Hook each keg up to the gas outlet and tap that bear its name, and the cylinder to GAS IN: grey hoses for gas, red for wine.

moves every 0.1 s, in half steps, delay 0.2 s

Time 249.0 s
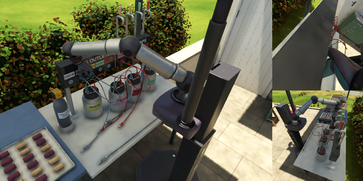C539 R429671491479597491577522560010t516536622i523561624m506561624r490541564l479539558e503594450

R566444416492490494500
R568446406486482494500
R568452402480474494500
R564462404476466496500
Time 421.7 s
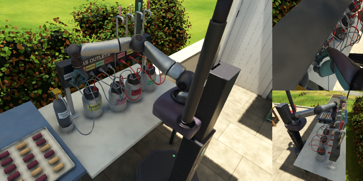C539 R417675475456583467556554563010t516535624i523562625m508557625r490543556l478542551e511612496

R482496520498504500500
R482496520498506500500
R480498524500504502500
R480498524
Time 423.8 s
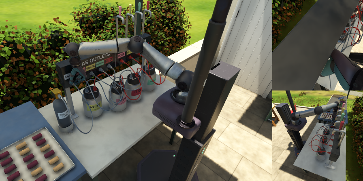C539 R414675479455583468558555560010t516534624i523561625m507557625r490542556l478542551e510614495

Rt499493500i500504500m500509500r500499508l501499505
Rt499493501i500503501m499508501l500500503
Rm500503500l500500502
Rt500499500
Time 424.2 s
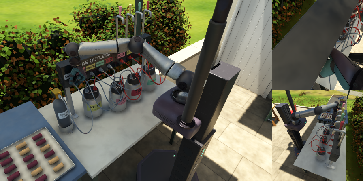C539 R414675478455583468558555561020t515530624i523565625m507565625r490540564l479540557e509614494

Rm500499500l500500502
R508498496t500491499i500509499m500509500
R518496486t500489500i500510499m500511500
R532496474t500491500i500509500m500509500
R548496458e522486522
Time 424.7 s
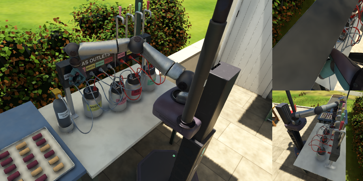C539 R414675478455583468558555560032t515523624i524570625m506571625r490540566l478539559e509614494

R560486448
R568468450
R562442456
R546414462
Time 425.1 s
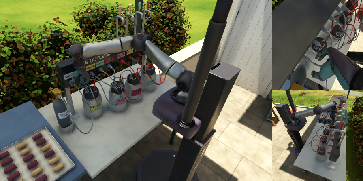C539 R421674471455583468558555560045t515517624i524577626m506577625r490540566l478539559e513611498

R536402456
R540410440
R554430426
R572454416
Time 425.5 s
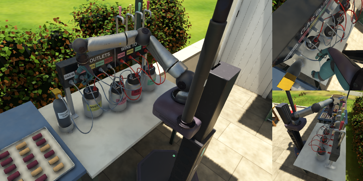C539 R430659463455583468558555560045t515517624i524577626m506577625r490540566l478539559e519601498

R586470414
R592480416
R588482424e524472500
R578480434
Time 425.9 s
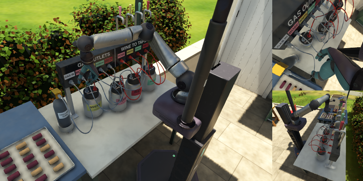C539 R440653451455583468558555560045t515517624i524577626m506577625r490540566l478539559e522595497

R562480450
R538488470
R520492486
hold
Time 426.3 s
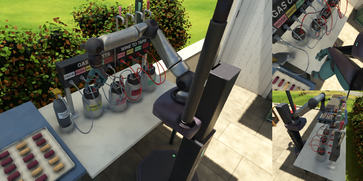C539 R452650440455583468558555560045t515517624i524577626m506577625r490540566l478539559e526590497

hold
hold
hold
hold
